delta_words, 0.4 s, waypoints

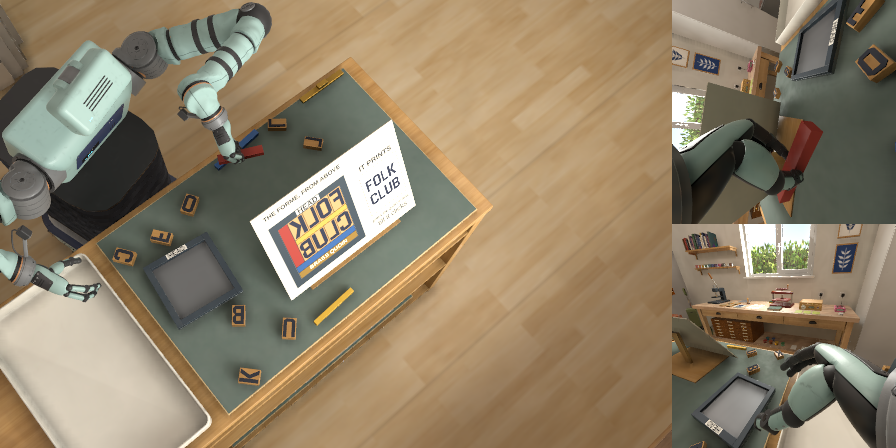R -457 1548 426, 56 70 44, 62 -1 -79, 62, tips 13 2 105, 18 77 106, 3 77 105. L -146 1661 774, 44 89 12, -27 0 96, 9, tips 14 -24 104, 14 -52 105, 6 -37 53. Base. Camera 1814, 5 94 34, 100 -6 0

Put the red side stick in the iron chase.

R right 0 open 1t501500500i500500500m500501500 L left 50 down 8 near 92 cw 22 close 9t501484495i502516494m500500500
